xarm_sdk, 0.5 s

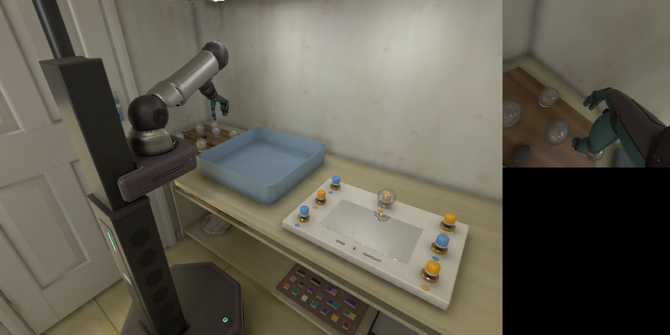R 642 357 127, -1 0 -100, 99 10 -1, 66, tips 15 6 124, 23 87 126, 6 87 125, -10 40 66, -22 39 59. Base. Camera -306 -753 606, 63 60 -49, 66 -75 -5
arm.set_servo_cartesian([641.5, 357.0, 127.0, -179.7, 0.2, 95.9])
arm.set_gripper_position(584)
arm.move_thumb(15.0, 6.1, 123.9)
arm.move_index(23.5, 87.1, 125.7)
arm.move_middle(5.9, 87.2, 125.1)
arm.move_ring(-9.7, 40.2, 66.0)
arm.move_little(-21.5, 38.9, 59.4)
base.move(0.0, 0.0, 0.0)

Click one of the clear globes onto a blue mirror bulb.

arm.set_servo_cartesian([672.9, 452.1, 99.9, -180.0, -0.1, 116.3])
arm.set_gripper_position(586)
arm.move_thumb(15.1, 6.2, 123.9)
arm.move_middle(5.8, 86.5, 124.7)
arm.move_ring(-9.8, 40.2, 66.1)
arm.move_little(-21.3, 38.8, 59.3)
base.move(0.0, -0.1, 0.0)
